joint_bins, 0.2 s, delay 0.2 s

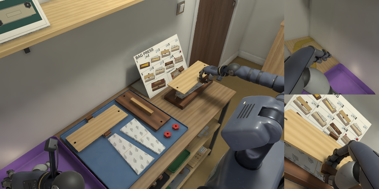R joints 80 105 -88 102 87 -28 6, 467 -587 141, 29 -3 -96, 95 -10 30, 15, tips 15 29 125, 25 59 126, 7 60 125, -11 43 56, -22 42 51. L joints 93 82 -53 111 62 -81 100, 535 447 421, 69 -33 -65, -48 -87 -7, 96, tips 15 12 123, 21 -106 124, 4 -106 125, -13 -107 122, -28 -104 102. Torso joints 625. Camera 66 488 1029, 47 -56 -68, -77 -64 -1

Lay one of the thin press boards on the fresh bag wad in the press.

126 128 128 132 112 130 146 2 128 128 128 128 128 128 128 128 128 128 128 128 128 128 128 128 128 128 128 128 128 128 255 128 128 128 128 128 128 128 128 128 128 128 128 128 128 128 128
